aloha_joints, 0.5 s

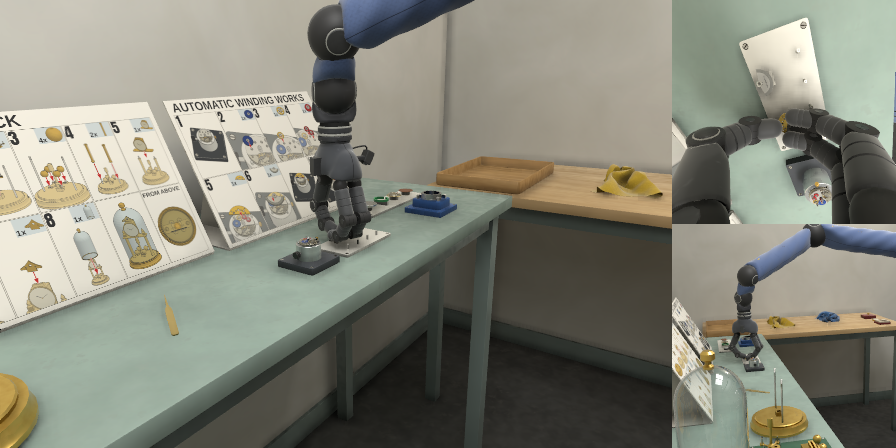R joints 104 23 -126 76 -63 19 -25, 921 -194 17, 0 0 -100, -98 18 0, 1, tips 0 -14 159, 15 11 160, -15 9 160. Torso joints 686. Base. Camera 256 433 314, 70 -66 -29, -69 -72 -2
[1.810, 0.397, -2.197, 1.334, -1.098, 0.332, -0.440, 0.01, 0.000, -0.014, 0.159, 0.015, 0.011, 0.160, -0.015, 0.009, 0.160, 0.686, 0.000, 0.000, 0.000]

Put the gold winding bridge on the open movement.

[1.851, 0.384, -2.184, 1.364, -1.122, 0.353, -0.482, 0.00, 0.000, -0.011, 0.158, 0.015, 0.008, 0.159, -0.015, 0.007, 0.159, 0.686, 0.000, 0.000, 0.000]
